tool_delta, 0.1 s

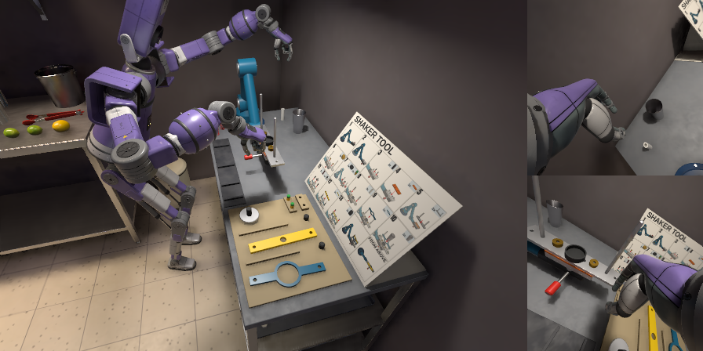R -40 585 811, -3 100 9, 97 0 24, 13, tips 15 25 124, 16 64 124, 6 44 73, -10 40 65. L 97 434 1406, 0 100 0, -98 0 19, 20, tips 16 -22 124, 15 -72 126, 6 -43 74, -10 -40 66. Base. Camera 796, -1 65 76, 100 1 0

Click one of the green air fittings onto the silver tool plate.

R460525521500503500499t500499501i499505501m500500501r500500501 L499499501500500500501t500500500i500500500m500500500r500500500 B500500500
